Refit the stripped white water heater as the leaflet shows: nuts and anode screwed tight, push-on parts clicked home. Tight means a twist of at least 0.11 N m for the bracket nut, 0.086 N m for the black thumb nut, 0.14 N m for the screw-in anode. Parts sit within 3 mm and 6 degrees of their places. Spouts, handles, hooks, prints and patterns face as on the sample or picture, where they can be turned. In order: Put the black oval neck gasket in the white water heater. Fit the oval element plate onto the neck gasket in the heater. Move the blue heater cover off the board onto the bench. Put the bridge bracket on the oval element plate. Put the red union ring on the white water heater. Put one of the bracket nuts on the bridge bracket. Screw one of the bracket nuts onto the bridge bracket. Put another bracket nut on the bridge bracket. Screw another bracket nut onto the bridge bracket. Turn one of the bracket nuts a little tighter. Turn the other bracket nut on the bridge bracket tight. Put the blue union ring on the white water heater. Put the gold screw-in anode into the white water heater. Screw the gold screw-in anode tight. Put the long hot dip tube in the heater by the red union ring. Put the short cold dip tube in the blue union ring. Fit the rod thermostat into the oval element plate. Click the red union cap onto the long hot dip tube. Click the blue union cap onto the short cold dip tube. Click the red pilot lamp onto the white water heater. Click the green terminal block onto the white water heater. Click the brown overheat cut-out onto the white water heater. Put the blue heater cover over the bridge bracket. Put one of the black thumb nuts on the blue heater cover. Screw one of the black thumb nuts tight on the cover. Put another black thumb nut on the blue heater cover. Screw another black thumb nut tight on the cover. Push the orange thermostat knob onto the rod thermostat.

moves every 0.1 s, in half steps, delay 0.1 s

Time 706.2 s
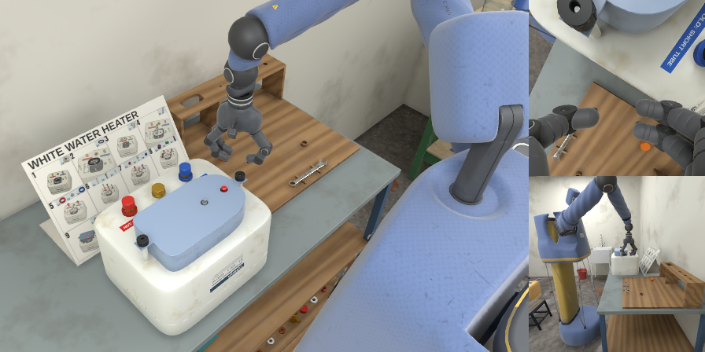C545 R500725497500600499403500525041t500468658i515531660m485531660e593598533

R487550585502492502500e507540516
R485552583502492500500e499538514
R483552583504492500500e493538512
R481552581504492502500e491538513
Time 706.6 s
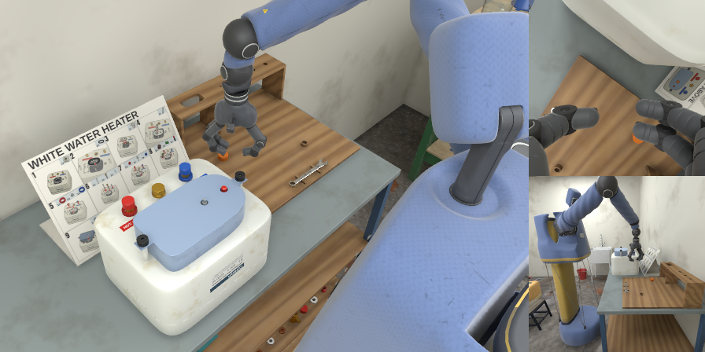C545 R497735514500600499402500520041t500468658i515531660m485531660e593604535

R479554580502492502500e489542513
R479554580502492502500e481542509
R479556580502492502500e483552511
R477554578502492502500e487572517
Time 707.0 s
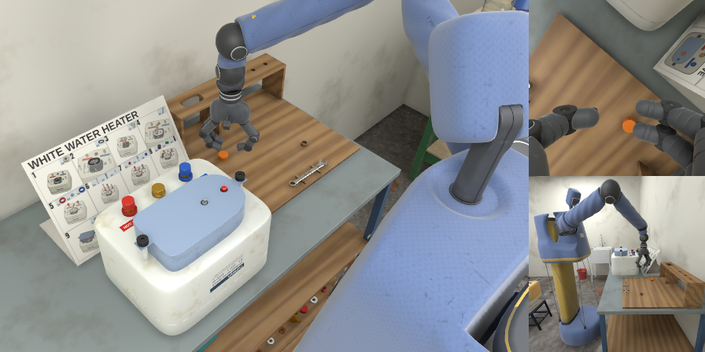C545 R492749534500600499401500513041t500468658i515531660m485531660e590614538

R479552576502492502500
R480548567502494502500
R485540545502496502500
R491532519
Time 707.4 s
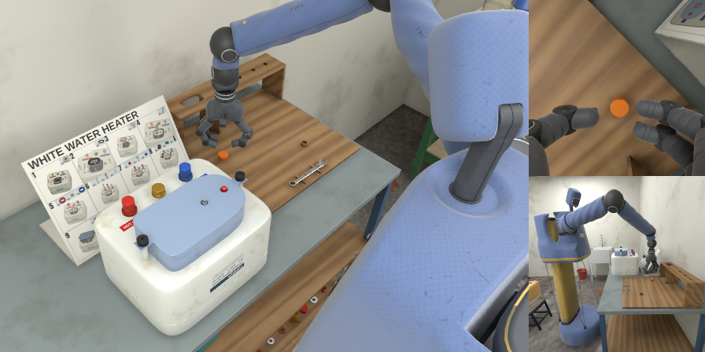C545 R489760549500600499400500509041t500468658i515531660m485531660e586625540

R496520504
hold
hold
hold
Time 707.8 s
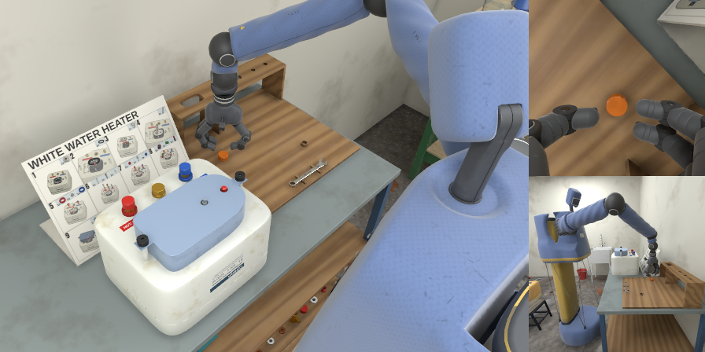C545 R488763550499600500400499508041t500468658i515531660m485531660e585627540

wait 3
R500496498
hold
hold
R502512498
R502528500
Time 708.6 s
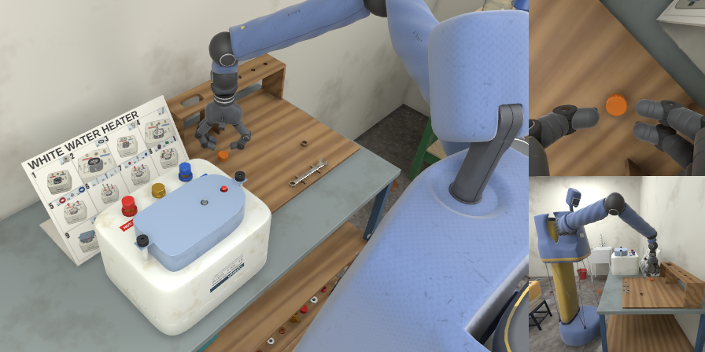C545 R488763550499600500400499509041t500468658i515531660m485531660e585627540

R502534500e482522499
R500532498e484518499
R500526498502498500500e488524501
R502522498e490522501
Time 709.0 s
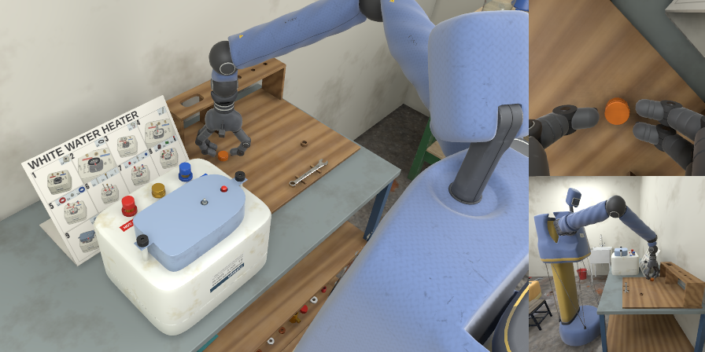C545 R488771550499600500400499508041t500468658i515531660m485531660e583630540

R500512498
R500502496
hold
Rt500506500i500496500m500496500
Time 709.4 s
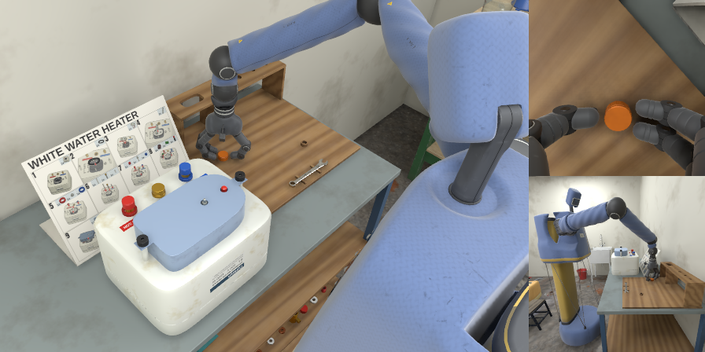C545 R489774550499600501400499508041t500468658i515531660m485531660e583632540

R500496498m500495500
Rt500505500i500495500m500495500
Rt500503500i500495500m500495500
Ri500496500m500495500
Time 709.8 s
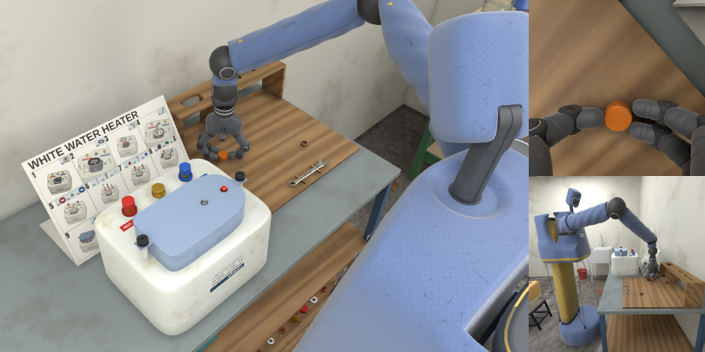C545 R489774550499600501400499508030t500473658i515526660m485526660e583632540

Rt500502500i500496500m500495500
Rt500499500i500496501m500499500
Rt500498500i500496501
Ri500495500
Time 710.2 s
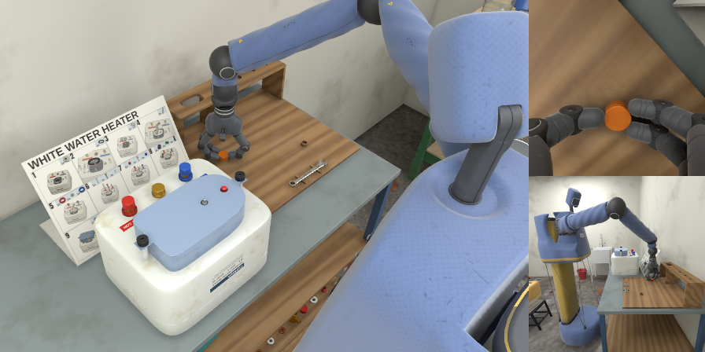C545 R489774550499600501400499508026t500473659i515521660m485523661e583632540

Rt500501500i500500499m500499500
Rt500506498i500498498m500496498
Rt500509496i500496497m500493497
Rt500509496i500494497m500493497
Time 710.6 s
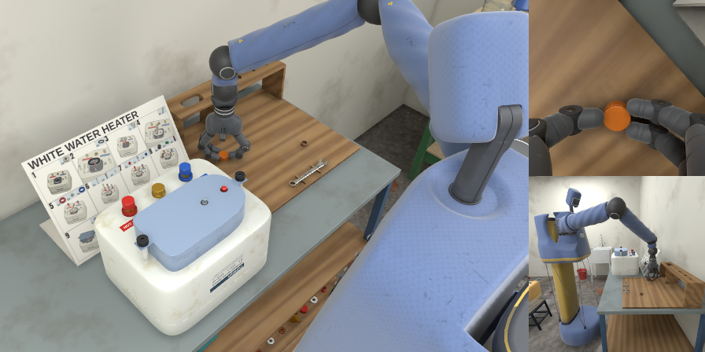C545 R489774551499600501400499508024t500474658i515521660m485522660e583632540

Ri500492497m500493497
hold
hold
R500492498
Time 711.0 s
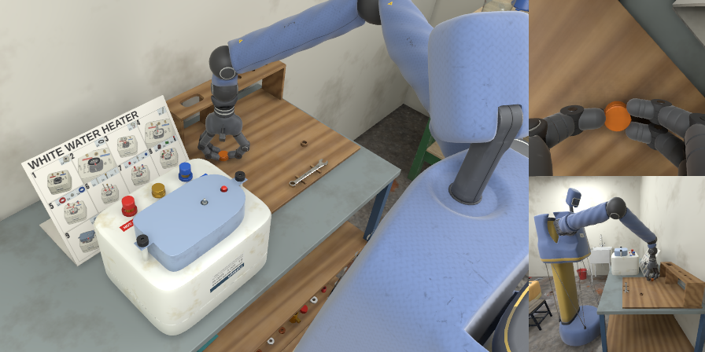C545 R489774550499600501400499508023t500475658i515520660m485522660e583632540

R500486498
R500472496
R499456492
R498440472500498500500
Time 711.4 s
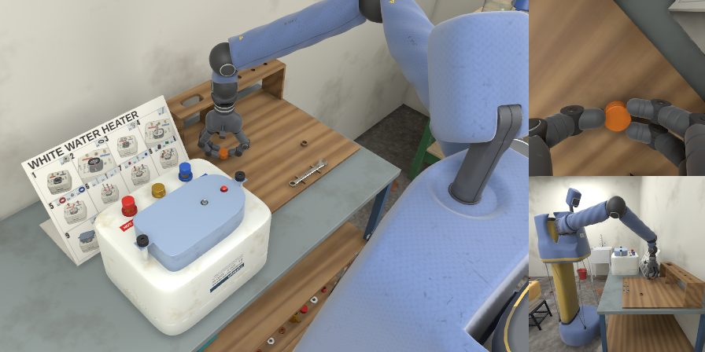C545 R488768550499600501400499508023t500475658i515520660m485522660e584629540

R497430450500496500500e504460494
R496420436500494498500t500508497m500492497
R496416430500492498500t500509496i500491495m500491496
R495416428500492498500t500510496i500490495m500490496
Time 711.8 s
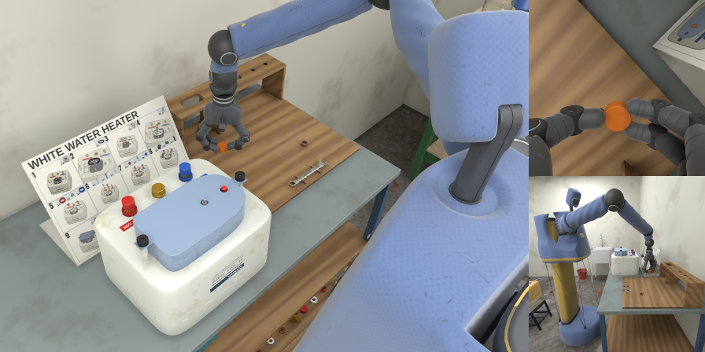C545 R488752538499600501400499503023t500475658i515520660m485522660e586619539

R495416428498492498500t500511495i500489495m500490495e501452488
R495416428498492498500e501448486
R495414428500492500500e499450484
R493414426500492500500e495452482
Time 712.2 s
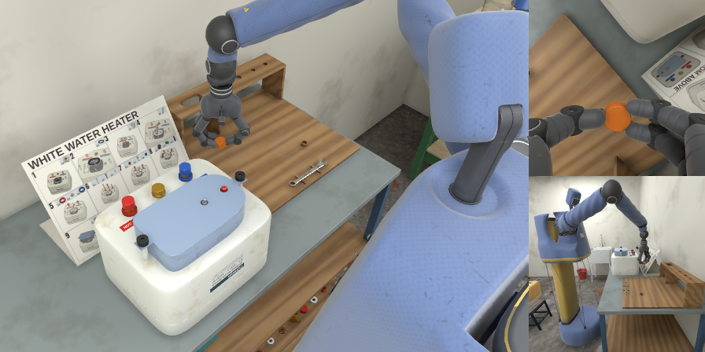C545 R487737525499600501400499498023t500476658i515520660m485522660e587610536

R493416426498492498500e493454482
R493416426498492498500e493454480
R495416428500490498500e493454478
R495418426500490498500e493454478
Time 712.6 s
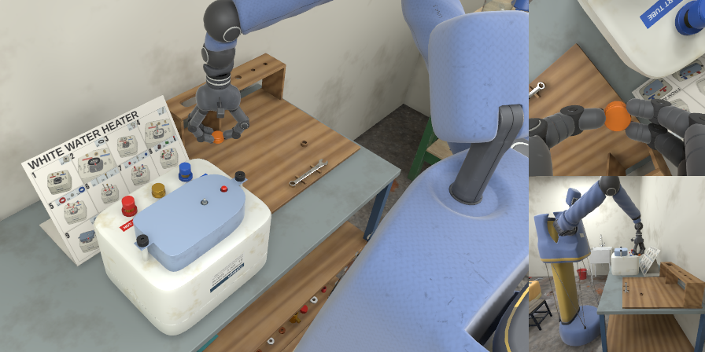C545 R486719509499600501400499492023t500476658i515520660m485522660e586599532

R493420422498490498500e488456477
R493422418498490498500e486436465
R495428416500490498500e483422453
R492434410500492500500e481436457
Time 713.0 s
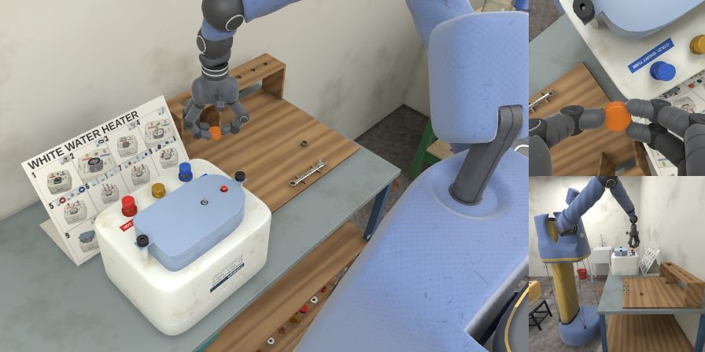C545 R485703493499600501401500484023t500476658i515520660m485522660e584587526

R492446404498494500500e478460467
R492464400498494498500e468476476
R493482394498492498500e456486477
R491494390498492500500e450490475
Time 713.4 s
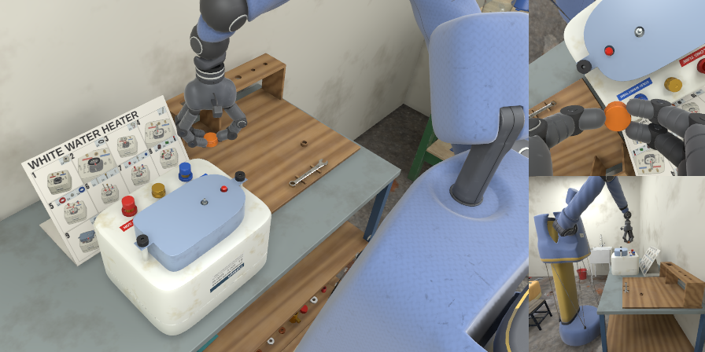C545 R483693472499600501402500479023t500476658i515520660m485522660e579575517

R491498390498492500500
R491500396500492500500
R494504408500494500500t500509497i500490495m500491496
R496516440498496500500t500508497i500491495m500492496
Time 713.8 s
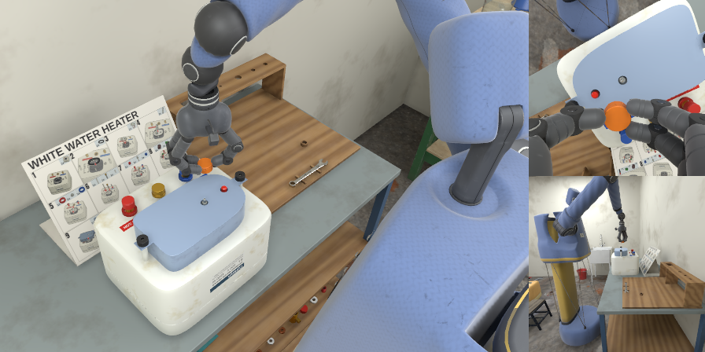C545 R482693450499600502404500473023t500476658i515520660m485522660e567572510

R498526474t500509497m500491496e480518503
R500520494t500508497m500492496e494514506
Rt500507498i500492496
hold
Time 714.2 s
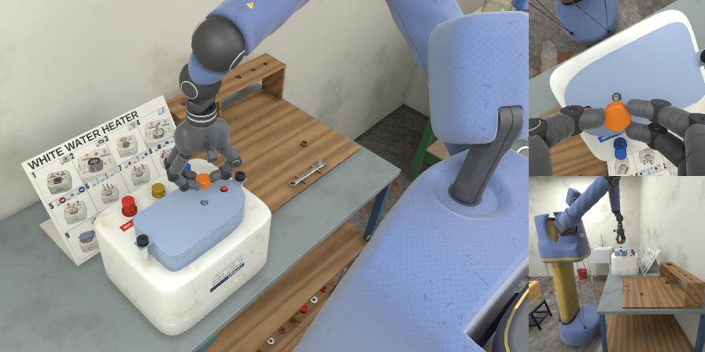C545 R481697445500600501404500472023t500475658i515520660m485521660e561574509

R500496496
R500500496
R500508498
R500520498
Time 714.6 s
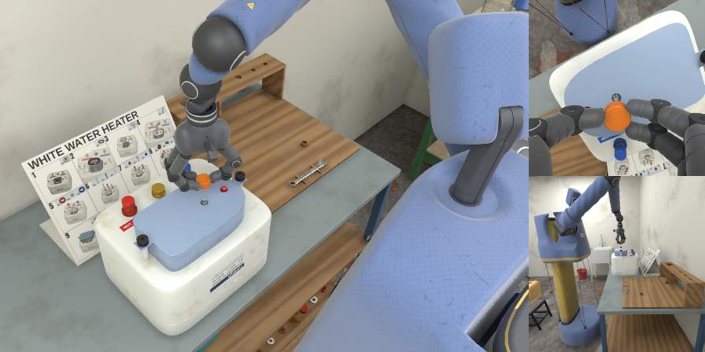C545 R481698445499600501404500472023t500475658i515520660m485521660e561574509

R500532498498500500500
R502540498
R502536498
R502528496e493518508
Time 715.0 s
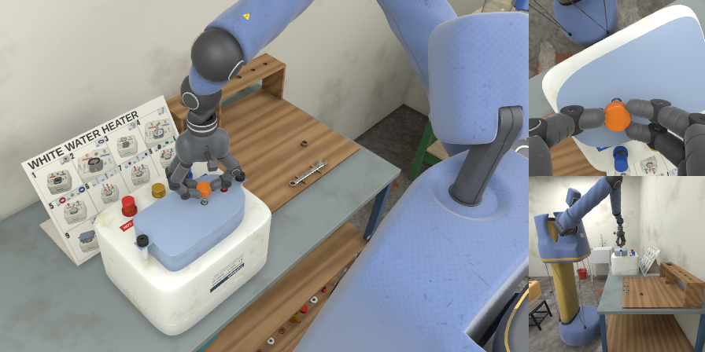C545 R482706445499600500404499472023t500475658i515520660m485521660e558580511

R502516496e498510506
R500504496500500502500e502506506
hold
hold
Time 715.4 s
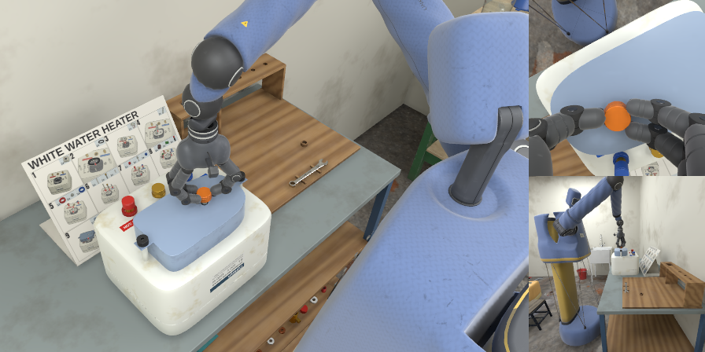C545 R482708445499600500404499472023t500475658i515520660m485521660e558581512

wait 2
R500500496
R500504496
R500506498
R500508498
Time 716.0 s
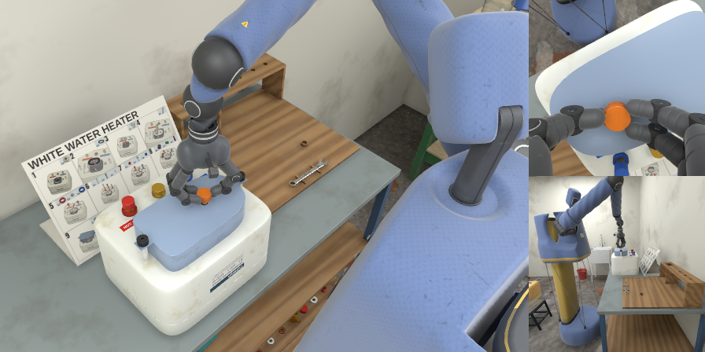C545 R482709445499600500404499472023t500475658i515520660m485521660e557582512

R500508496
R500498498t500509497i500491495
R500494498m500491496
hold
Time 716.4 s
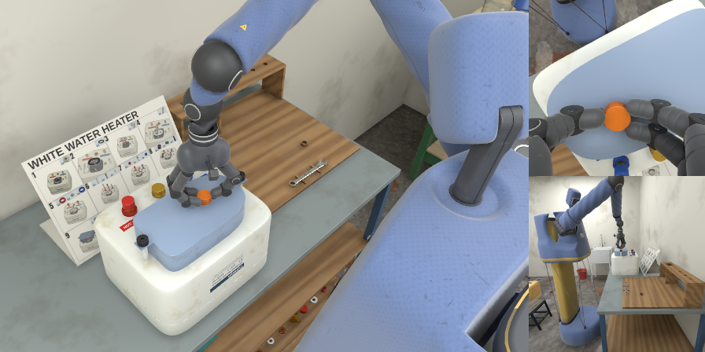C545 R482710445499600499404499472023t500475658i515520660m485521660e557582512

Rt500509496
hold
hold
R500500496500500498500t500508497i500492496m500493497
Rt500507497
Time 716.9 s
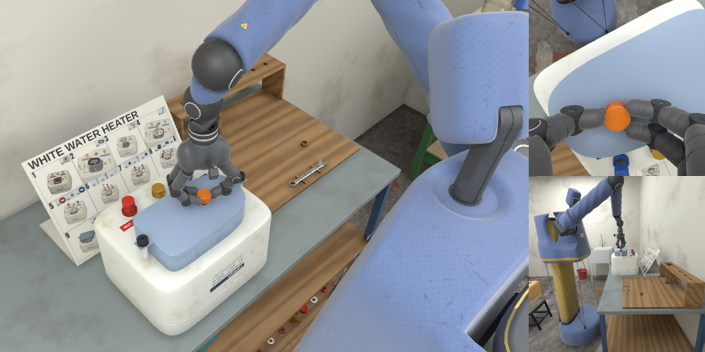C545 R482710445499600499404499472023t500475658i515520660m485521660e557582512

hold
R500498498
R500498496
hold
hold
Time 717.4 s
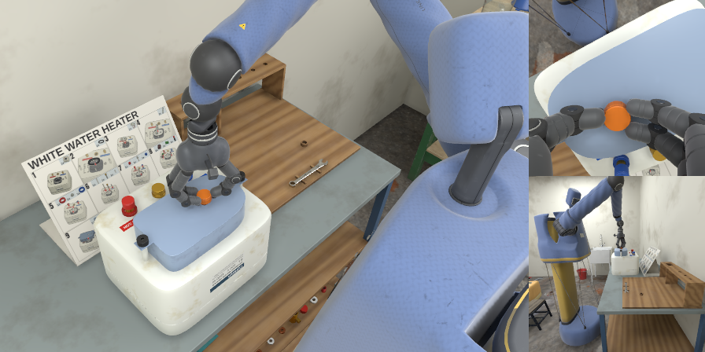C545 R482710445500600499404499472023t500475658i515520660m485521660e557582512

R502498496
hold
R502498498
hold
R500498500
R498498500
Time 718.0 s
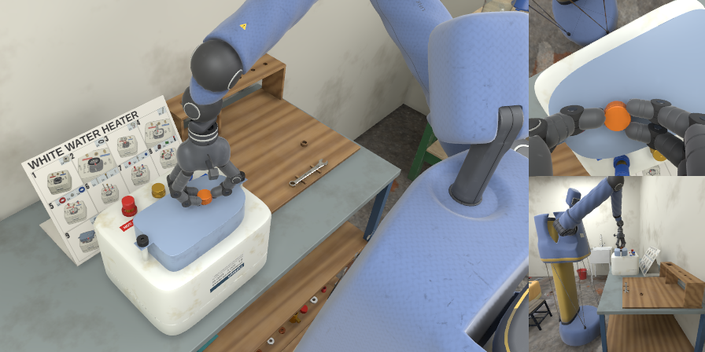C545 R482710445499600499404499472023t500475658i515520660m485521660e557582512

Rt500508497i500491495
R498498496t500509497i500490495m500491496
Rt500510496
R498498494
R500498494t500507498i500492496m500493497
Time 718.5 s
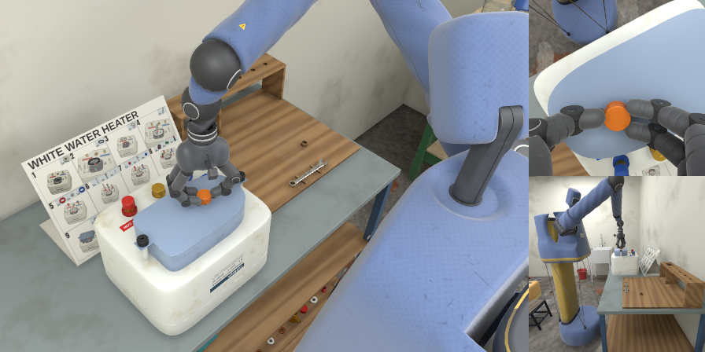C545 R482710445500600499404499472023t500475658i515520660m485521660e557582512

R502498496
R504498498
Rt500508497
R502498500
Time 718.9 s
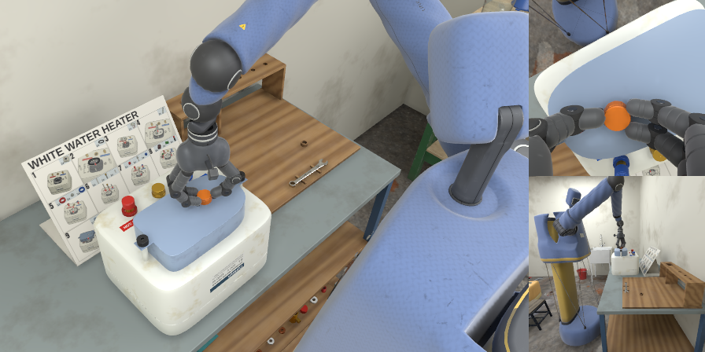C545 R482710445499600499404499472023t500475659i515520660m485521660e557582512

R500498498
R498498496i500491495m500492496
Rt500507497m500493496
hold
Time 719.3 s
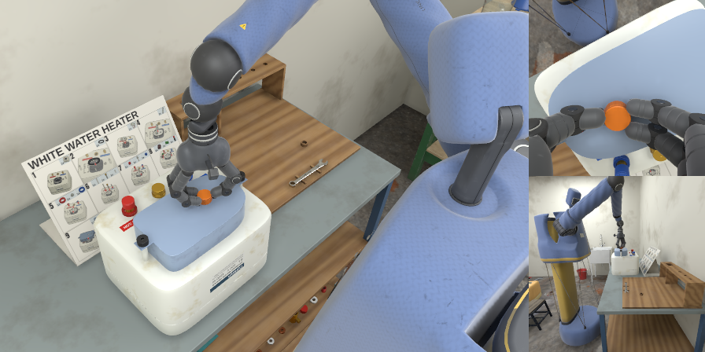C545 R482710445499600499404499472023t500475659i515520660m485521660e557583512

hold
hold
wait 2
R500500496
hold
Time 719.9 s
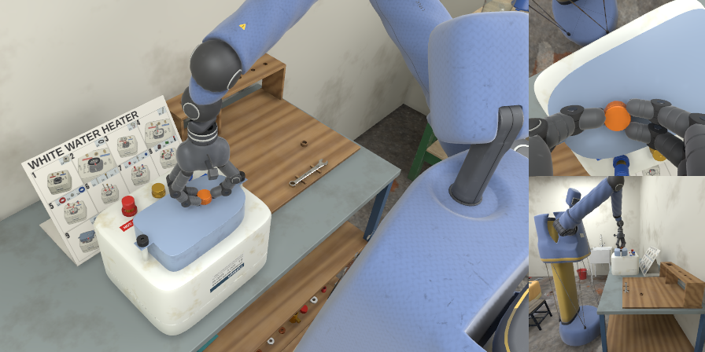C545 R482710445500600499404499472023t500475659i515520660m485521660e556583512

hold
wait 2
R502502498
R502506498
R500508496
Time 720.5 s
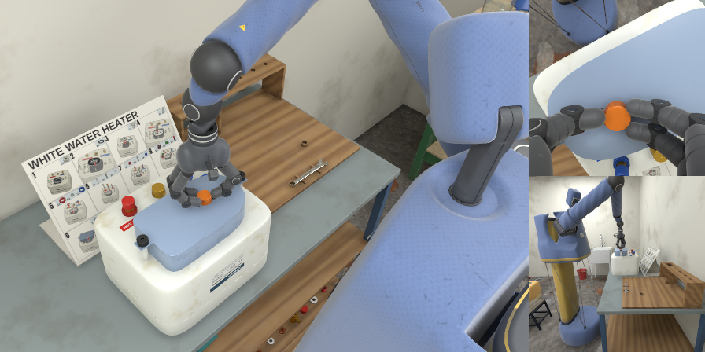C545 R482711445500600499404499472023t500475659i515520660m485521660e556583512

hold
R500500498
R500500498t500509497m500492497
Rt500508497i500492496m500493497
Rt500509497i500491496m500492497
R500502496t500514494i500487493m500488495
R500508496t500517492i500485492m500486494
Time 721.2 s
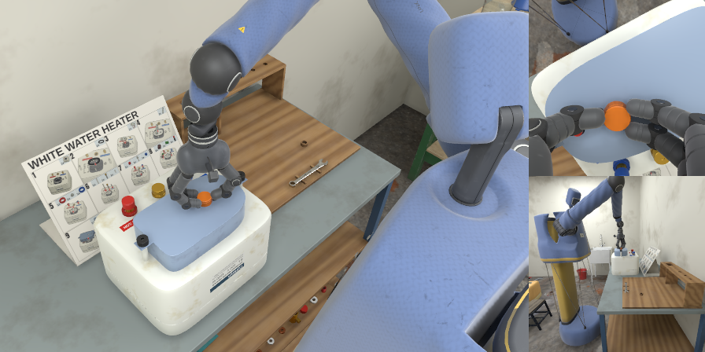C545 R482712445499600499404499472023t500475659i515520660m485521660e556584513

R500512498t500518491i500484491m500485493
R500516498
R500518498500500500500
R500518498t500518491i500485493
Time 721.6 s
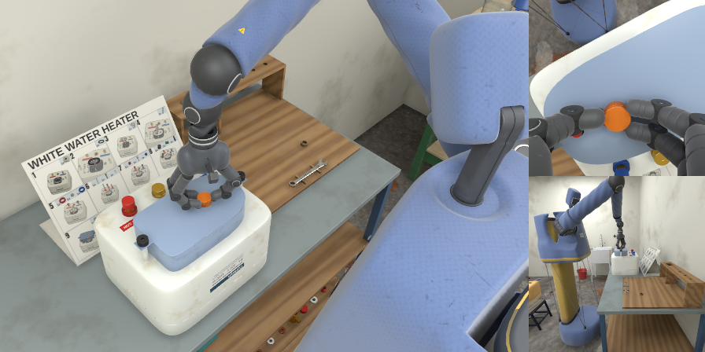C545 R482712445499600499404499472023t500475658i515520659m485521660e556585513

hold
R502518498
hold
hold
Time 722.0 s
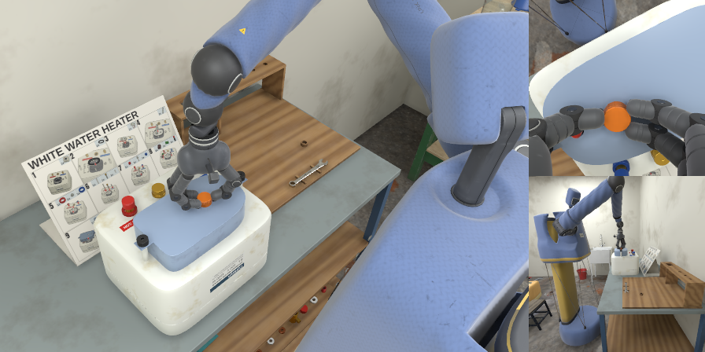C545 R482713445499600499404498472023t500475658i515520659m485521659e556585513

R500508496
R502500496t500514494i500488496m500488495e500498498
R502498496t500505498i500496499m500496499e502496500
Rt500499500i500501500m500501500e502500502
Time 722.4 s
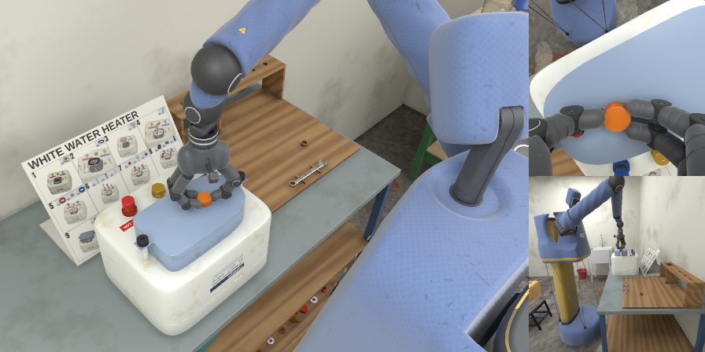C545 R482712445499600499404499472023t500475658i515520659m485521660e556584513

Rt500497500i500502500m500502500
Rt500496500i500504500m500503500
Rt500496500i500505500m500504500
Rt500495500i500508500m500508500
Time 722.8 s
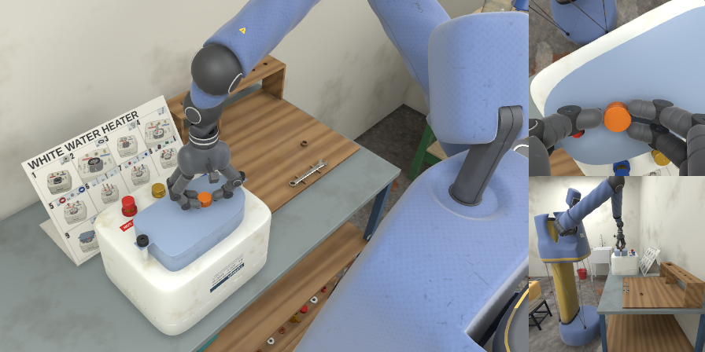C545 R482712445499600499404499472029t500472658i515523660m485524660e556584513

Rt500497500
Rm500504500
hold
Rt500500501
hold
R500496496
R500482496
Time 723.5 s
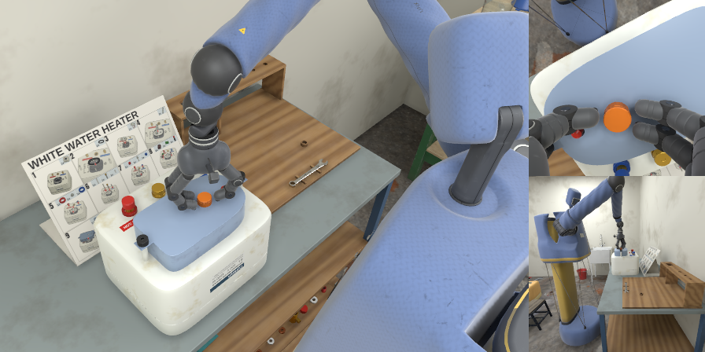C545 R482712445499600499404499472040t500468659i515530660m485530660e556584513

R502464494
R509444487
R519430479t500496500i500504501m500504500e531458490
R522424475t500493506i500513513m500512512e535452486
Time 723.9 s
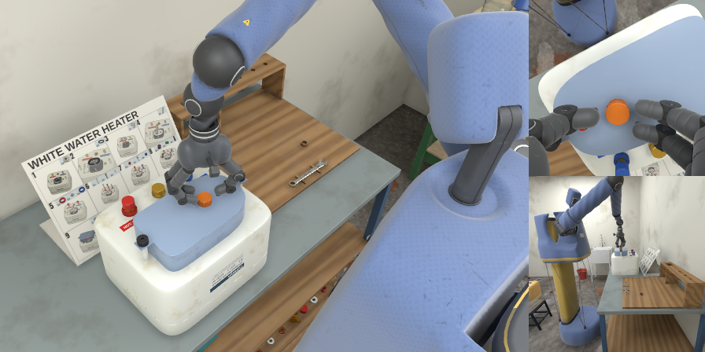C545 R483704443499600499404499472040t500468659i515530660m485530660e561577511

R522428475t500484516i500516517m500515516e533460488
R517444479t500479516i500521515m500521515e528472492
R511462485e518482495
R503482492
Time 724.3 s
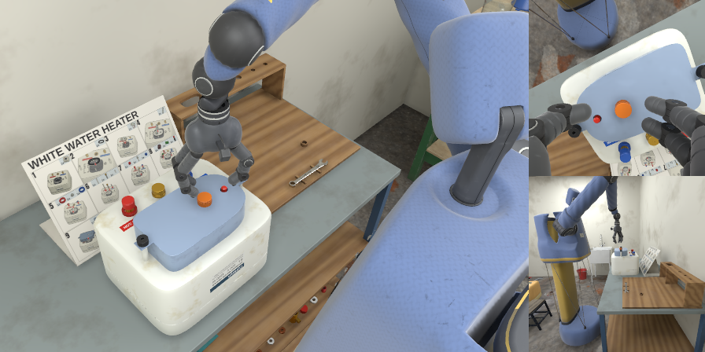C545 R488690439499600499404498472080t500449675i515551677m485551677e566570508

R500492496i500502500
Rt500499500
Rt500499500
hold
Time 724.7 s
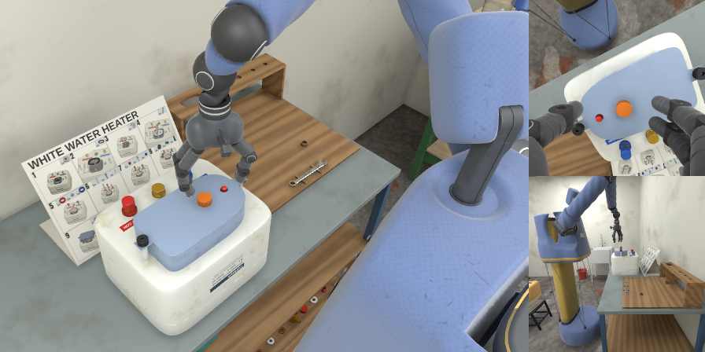C545 R488689439499600499404499472089t500444677i515555678m485555678e567569508

hold
hold
hold
hold
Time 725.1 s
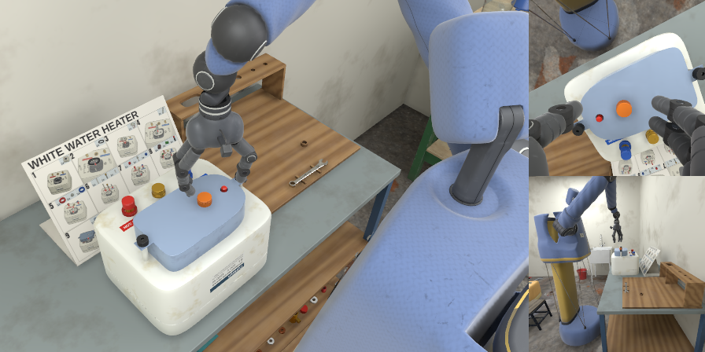C545 R488689439499600499404499472090t500443677i515555678m485555678e567569508

hold
hold
hold
hold
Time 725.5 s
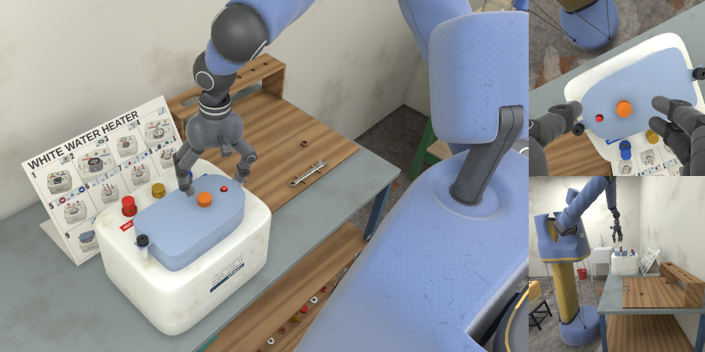C545 R488689439499600499404499472090t500443677i515555678m485555678e567569508

done
